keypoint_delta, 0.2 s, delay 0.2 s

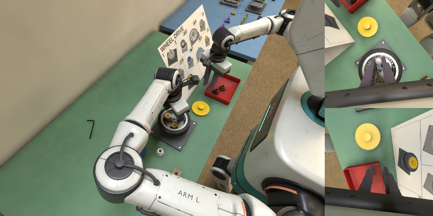R 225 666 598, 0 100 0, -63 0 78, 28. L 71 641 406, 22 97 12, 47 0 -88, 19. Base. Camera 730, 0 82 57, 100 0 0

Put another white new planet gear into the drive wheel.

R500500500497500503503500496 L500508500507499487493499513 B500500500
